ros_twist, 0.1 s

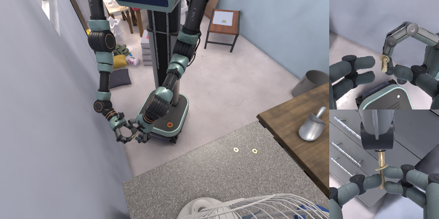R 524 58 734, 40 86 -32, 85 -21 49, 2, tips 0 -12 129, 12 7 130, -12 8 130. L 507 75 768, 33 -46 -83, -39 -86 32, 23, tips 0 21 129, 12 -20 130, -12 -20 130. Camera 728 348 1455, -50 -23 -84, -36 93 -4

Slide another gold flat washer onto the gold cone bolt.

right_twist: {linear: {x: 0.000, y: 0.000, z: 0.000}, angular: {x: 0.00, y: 0.00, z: 0.00}}
right_gripper: {position: 0.000}
right_thumb: {thumb_x: 0.000, thumb_y: 0.000, thumb_z: 0.000}
right_index: {index_x: 0.000, index_y: 0.000, index_z: 0.000}
right_middle: {middle_x: 0.000, middle_y: 0.000, middle_z: 0.000}
left_twist: {linear: {x: -0.046, y: 0.137, z: 0.154}, angular: {x: 0.06, y: -0.08, z: 0.09}}
left_gripper: {position: 0.023}
left_thumb: {thumb_x: 0.000, thumb_y: 0.000, thumb_z: 0.000}
left_index: {index_x: 0.000, index_y: 0.000, index_z: 0.000}
left_middle: {middle_x: 0.000, middle_y: 0.000, middle_z: 0.000}
